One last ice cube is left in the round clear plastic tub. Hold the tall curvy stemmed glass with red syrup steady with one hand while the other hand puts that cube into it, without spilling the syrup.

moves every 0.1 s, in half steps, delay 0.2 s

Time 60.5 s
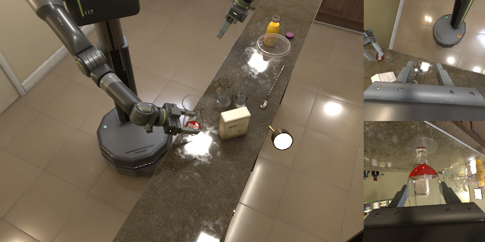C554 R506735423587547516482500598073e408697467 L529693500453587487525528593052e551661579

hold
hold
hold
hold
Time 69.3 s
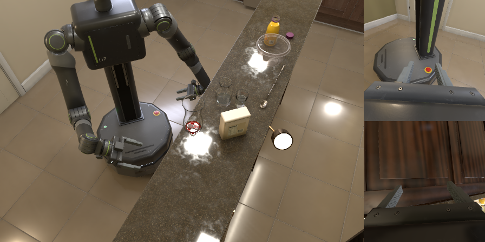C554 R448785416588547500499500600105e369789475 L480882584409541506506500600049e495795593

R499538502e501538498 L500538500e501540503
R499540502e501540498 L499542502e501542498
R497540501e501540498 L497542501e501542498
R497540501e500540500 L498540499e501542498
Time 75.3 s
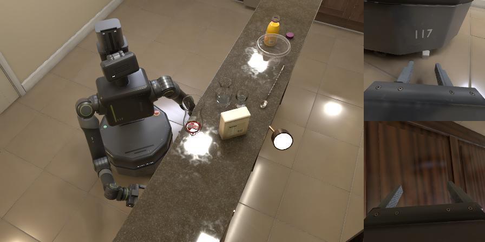C554 R448899416588547500499500600105e370905474 L480996584409541506506500600049e495911596

hold
hold
L495502501500496500500
L491504504500492500500
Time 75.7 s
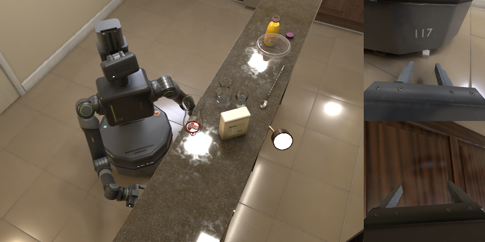C554 R448900416588547500499500600105e370906474 L480996584409541506506500600049e495912596

L484506507500484500500
L476510509500478500500
L471512511499472502500
L468512512499470502500
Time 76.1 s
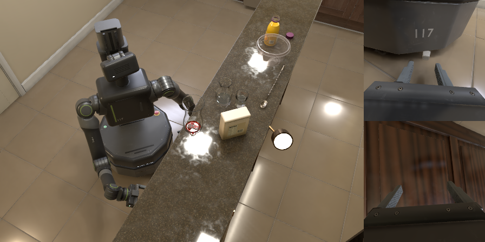C554 R448900416588547500499500600105e370906474 L477998585409541498497500600049e494912597

L470512513500472500500
L473512510500474500500
L483508506500482500500
L489504503500490500500
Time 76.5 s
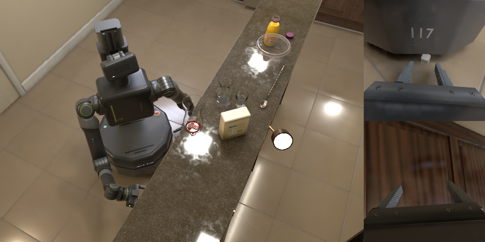C554 R448900416588547500499500600105e370906474 L470999588411540478476500597049e490912600

hold
hold
L500500500500500500500
hold
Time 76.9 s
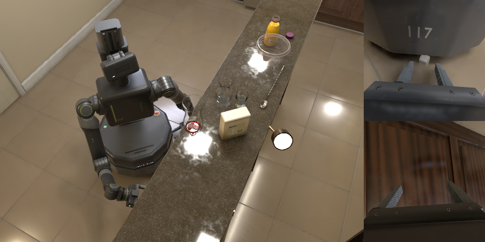C554 R448900416588547500499500600105e370906474 L468999589413539471469500595049e489912599

hold
hold
hold
hold
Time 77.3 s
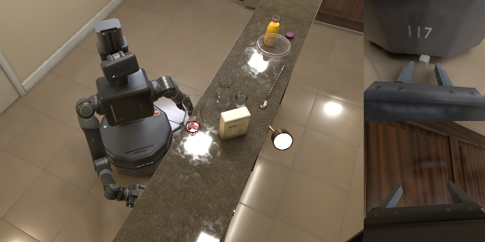C554 R448900416588547500499500600105e370906474 L468999589413539471469500595049e489913599

L501498498
hold
hold
L500500500
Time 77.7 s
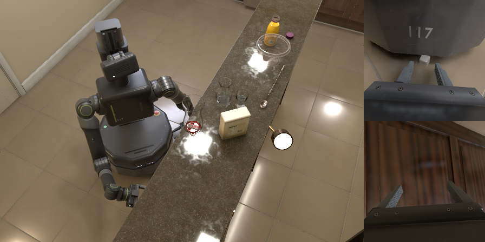C554 R448900416588547500499500600105e370906474 L468999588413539471469500595049e489913599

hold
L498500499
L494502499
L490504497
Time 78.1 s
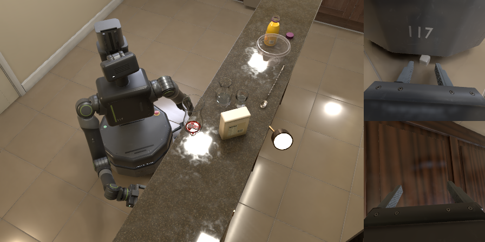C554 R448900416588547500499500600105e370906474 L469999588413539471469500595049e489913599

L490504497
L490502497
L490502497
L489504498
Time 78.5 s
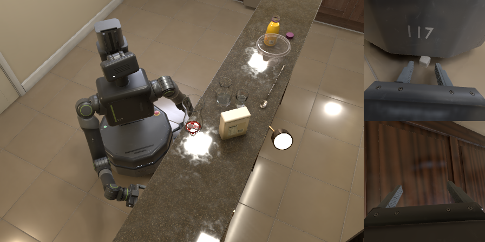C554 R448900416588547500499500600105e370906474 L467999588413539471469500595049e488913599

L490504497
L490504497
L490502497
L490502497
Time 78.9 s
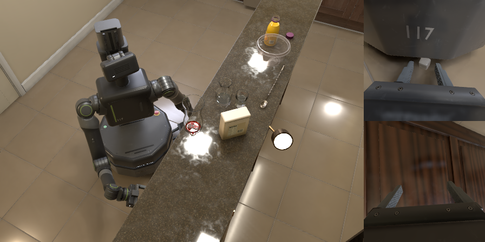C554 R448900416588547500499500600105e370906474 L464999587413539471469500595049e487913599

L492504498
L492504498
L492502498
L494502499
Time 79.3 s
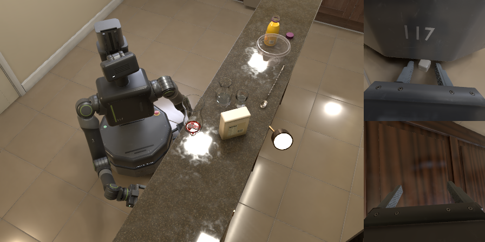C554 R448900416588547500499500600105e370906474 L462999586413539471469500595049e485914598

L494502499
L492502498
L492502498
L500500500
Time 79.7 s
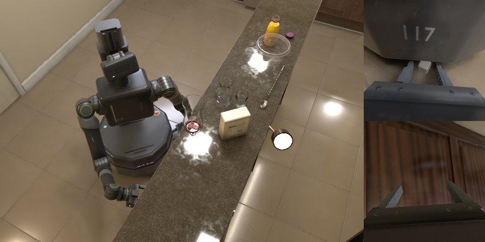C554 R448900416588547500499500600105e370906474 L461999586413539471469500595049e485914598

hold
hold
hold
hold
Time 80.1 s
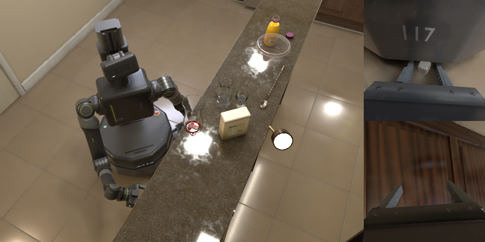C554 R448900416588547500499500600105e370906474 L461999586413539471469500595049e484914598

hold
L497500498500498500500
L495500497
hold
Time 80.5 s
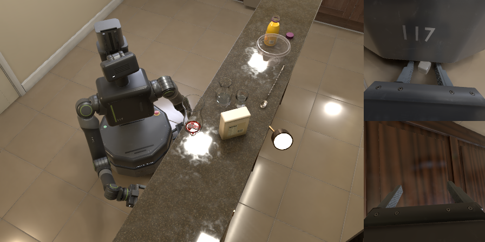C554 R448900416588547500499500600105e370906474 L461999586413539471469500595049e484914598

L496500500
hold
hold
hold
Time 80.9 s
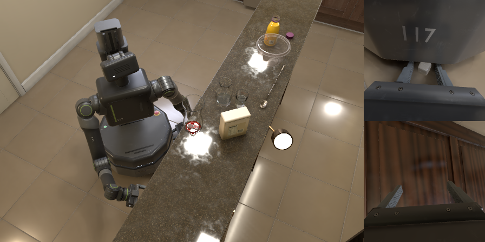C554 R448900416588547500499500600105e370906474 L460999586413539470468500595049e484914598

L498500499500500500497
hold
hold
L500500500500500500497
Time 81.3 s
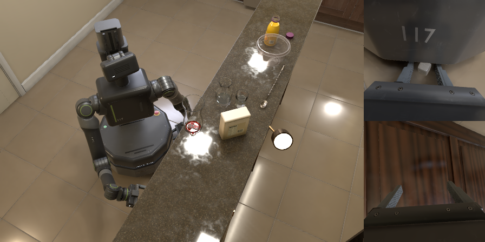C554 R448900416588547500499500600105e370906474 L460999586413539470468500595047e484914598

hold
L500500500500500500497
hold
L500500500500502500497
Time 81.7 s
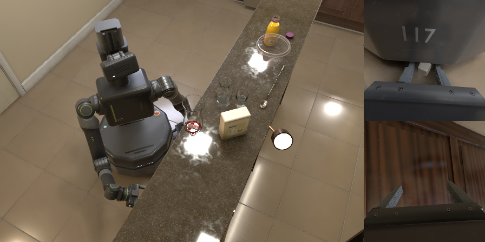C554 R448900416588547500499500600105e370906474 L460999586413539470468500595041e484914598

hold
L500500500500500500497
hold
L500500500501500498497
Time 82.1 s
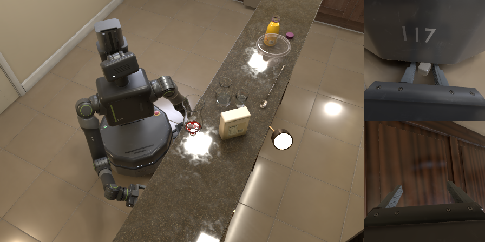C554 R448900416588547500499500600105e370906474 L460999586413539471468500595035e484915597

hold
L499500502500500500497
hold
L500500500500500500497
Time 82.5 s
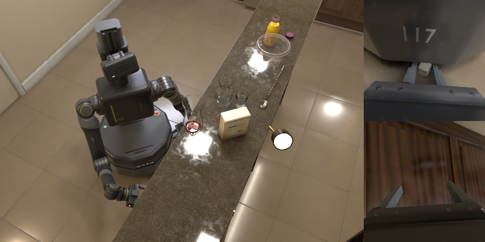C554 R448900416588547500499500600105e370906474 L460999585413539471468500595029e484914598

hold
L500500500500500500497
hold
hold
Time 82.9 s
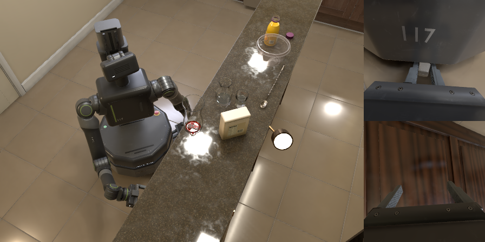C554 R448900416588547500499500600105e370906474 L460999586413539471468500595025e484915598

L504500500
L511498502
L520498505
L531498511
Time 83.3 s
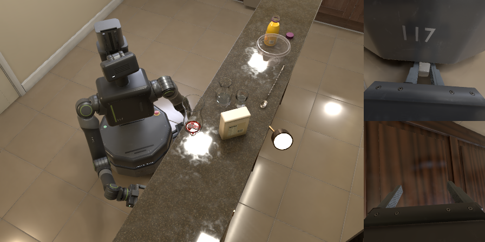C554 R448900416588547500499500600105e370906474 L461999586413539471468500595025e484915597

L536498514
L531496511e546510425
L516494504e529506445
L504496500e509500480
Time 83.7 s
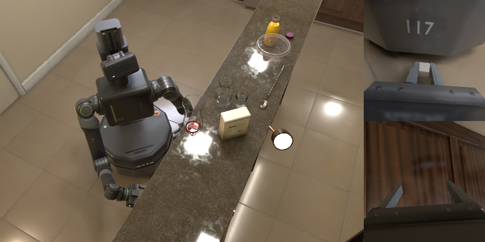C554 R448900416588547500499500600105e370906474 L467999588413539470468500595025e491916590

Le502500497
hold
hold
L497502501501500498497e487496531
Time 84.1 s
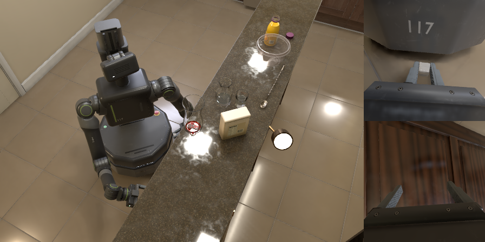C554 R448900416588547500499500600105e370906474 L468999588413539471468500595025e494916583

L494504499e475490559
L492502498e480494544
L493502496498500499509e492500514
Le497500501
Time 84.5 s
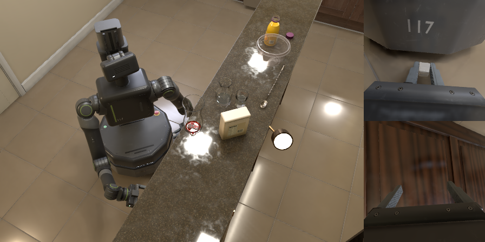C554 R448900416588547500499500600105e370906474 L467999588413539471469500595025e492915589

hold
hold
hold
hold
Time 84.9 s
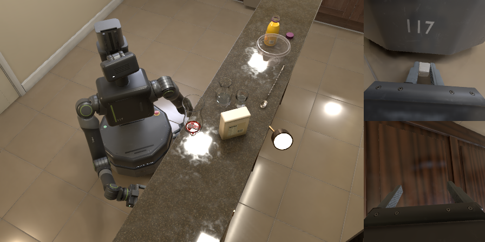C554 R448900416588547500499500600105e370906474 L467999588413539471469500595028e490915591

hold
L492498498
L484498496500500500497
hold
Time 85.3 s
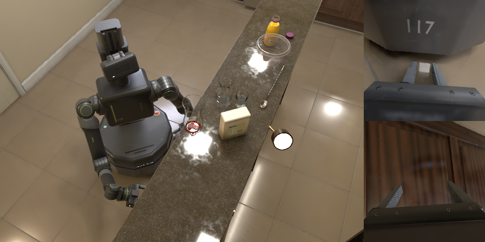C554 R448900416588547500499500600105e370906474 L467999588413539471469500595034e490915591

L497500498
L500500500500500500497
hold
L499498502500500500497
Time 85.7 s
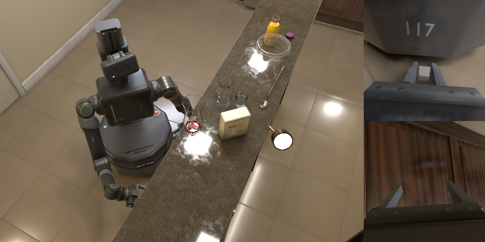C554 R448900416588547500499500600105e370906474 L465999587413539471469500595028e488915595

hold
L500500500500500500497
hold
hold
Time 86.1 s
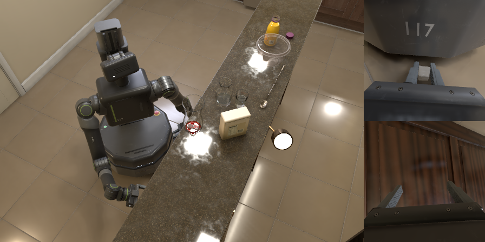C554 R448900416588547500499500600105e370906474 L465999587413539471469500595025e488915595

L502498501
L508496502
L518492505
L526486508
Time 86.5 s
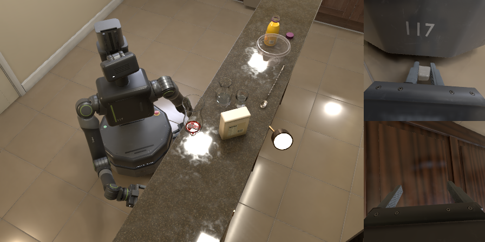C554 R448900416588547500499500600105e370906474 L465999587413539471469500595024e488915594

L529480510
L528472511
L526466508
L521470507
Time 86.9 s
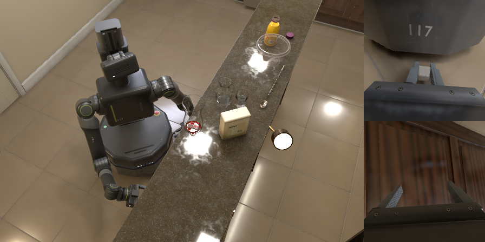C554 R448900416588547500499500600105e370906474 L471999589413539471469500595024e490913597

L514478503
L506488501
hold
hold
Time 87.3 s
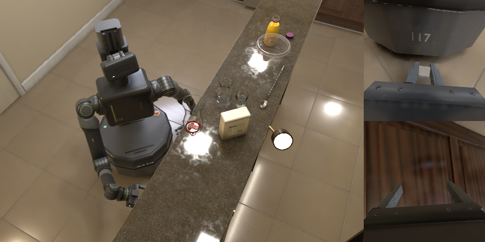C554 R448900416588547500499500600105e370906474 L475995590413539471469500595024e491908606

L500498500
R499494502 L500496500
R499488502e500490500 L500490500e500490500
R498482499e500482500 L500484500e500482496
